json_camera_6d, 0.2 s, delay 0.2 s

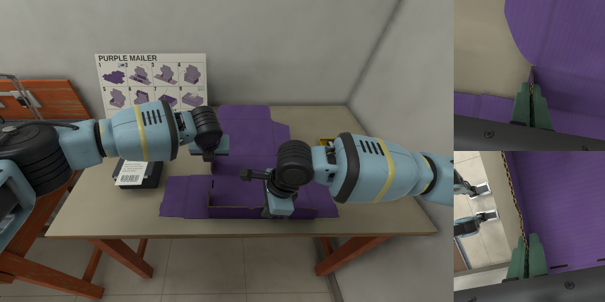R 106 166 540, -13 68 72, 1 -72 69, 3. L -49 20 648, 1 37 93, 100 1 -1, 2. Base. Head 0 47. Camera 556, 0 -68 -73
{"right": {"position": [0.106, 0.166, 0.540], "rotation": [-0.991, -0.097, -0.092, 0.007, -0.723, 0.691], "gripper": 0.003}, "left": {"position": [-0.049, 0.020, 0.648], "rotation": [0.009, -0.927, 0.375, 1.000, 0.005, -0.012], "gripper": 0.002}, "base": [0.000, 0.000, 0.000], "head": [0.000, 0.819]}

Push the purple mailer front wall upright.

{"right": {"position": [0.107, 0.165, 0.541], "rotation": [-0.991, -0.102, -0.086, 0.015, -0.726, 0.688], "gripper": 0.000}, "left": {"position": [-0.047, 0.051, 0.618], "rotation": [0.014, -0.998, -0.053, 1.000, 0.016, -0.025], "gripper": 0.004}, "base": [0.000, 0.000, 0.000], "head": [0.000, 0.819]}
